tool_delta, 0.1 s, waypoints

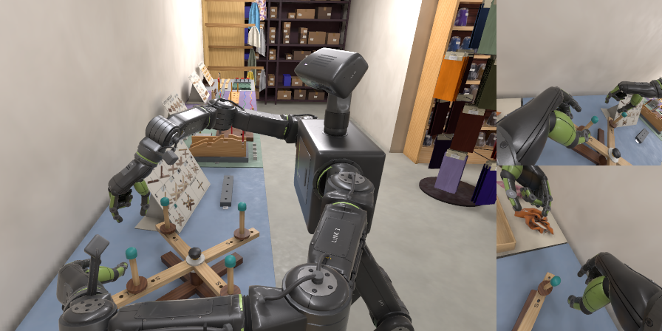R -287 448 673, 0 100 0, -85 0 -53, 26, tips 15 18 125, 15 75 125, 6 44 74, -10 40 66, -22 39 59. L -263 432 475, 17 43 89, 98 -1 -18, 24, tips 15 -19 125, 15 -74 126, 6 -43 74, -10 -40 66, -21 -39 60. Base. Camera 772, 1 42 91, 100 -1 0

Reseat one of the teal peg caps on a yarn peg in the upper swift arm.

R499499500500500498499t500500500i500500500m500500500r500500500l500500500 L501500501500500500500t500500500i500500500m500500500r500500500l500500500 B514515515
